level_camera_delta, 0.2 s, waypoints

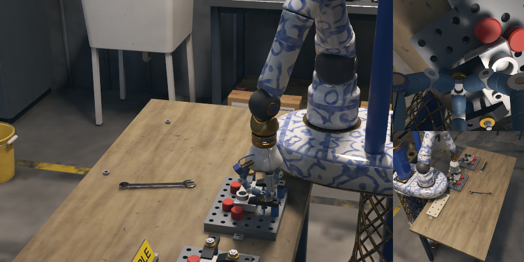R 146 867 1396, 1 100 0, -24 1 97, 12, tips 0 -13 131, 12 8 131, -13 7 131. Base. Camera 944, -1 44 90, 100 2 0

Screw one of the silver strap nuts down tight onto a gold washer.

R499501497500550500488t500507496i489493492m513493491 B500500500
